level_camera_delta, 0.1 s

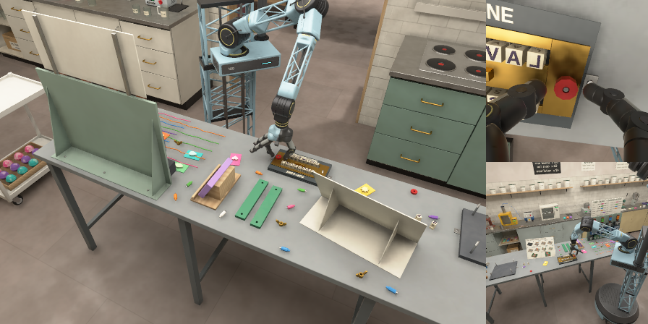R 163 1144 1340, -2 100 1, -95 -2 32, 42, tips 0 -36 177, 30 125 156, 0 29 178, -30 125 156. Base. Camera 1192, -1 66 75, 100 1 0

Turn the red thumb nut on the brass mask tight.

R500500500500500500495t500504500i500500500m500498499r500500500 B500500500
